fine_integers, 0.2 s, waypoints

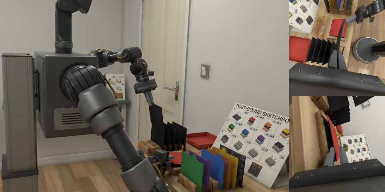R 496 -62 43, 84 51 -16, 19 0 98, 16. L 519 199 246, 15 -50 -85, -98 2 -18, 3. Base. Camera -143 -1144 544, 41 89 -17, 91 -41 3
49647,-6218,4271,10824,17209,15484,1582,51892,19856,24568,19217,-20575,7088,296,0,0,0

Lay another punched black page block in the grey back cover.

47697,-7300,5044,10809,17210,15474,2139,50802,16504,24220,19173,-21462,9077,0,-7,1,5
